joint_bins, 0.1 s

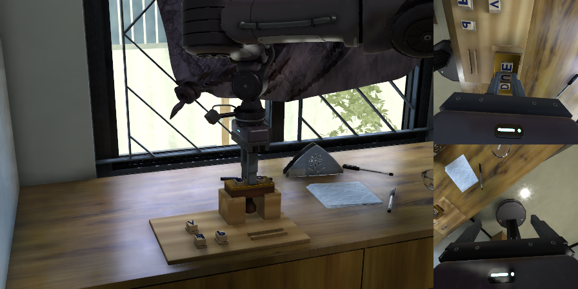R joints 131 1 -103 83 -84 42 169, 442 55 387, 0 0 -100, 0 -100 0, 110. L joints 36 86 -47 92 -78 -4 35, 385 520 104, 0 0 -100, 86 52 0, 23. Torso joints 811. Base. Camera -669 329 491, 93 23 -28, 24 -97 -1

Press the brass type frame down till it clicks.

128 128 128 128 128 128 128 255 128 128 128 128 128 128 128 50 128 128 128 128
